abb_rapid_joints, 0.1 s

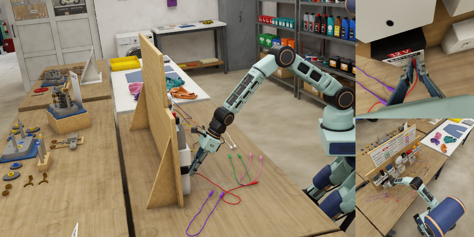R joints -24 46 5 87 -23 13 24, 678 318 68, 53 23 -82, 39 -92 0, 10. Torso joints 293. Base. Camera 365 1752 855, 22 -91 -34, -97 -20 -10
MoveAbsJ [-23.7,46.3,4.8,87.2,-23.5,12.5,24.3], vmax, fine, tool0;
g_MoveTo 10.4;
Set_torso [293.3];
Set_base [0.0,0.0,0.0];

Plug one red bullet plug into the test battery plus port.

MoveAbsJ [-23.9,45.8,4.3,87.9,-23.5,11.9,24.5], vmax, fine, tool0;
g_MoveTo 0.0;
Set_base [-0.1,0.0,0.0];
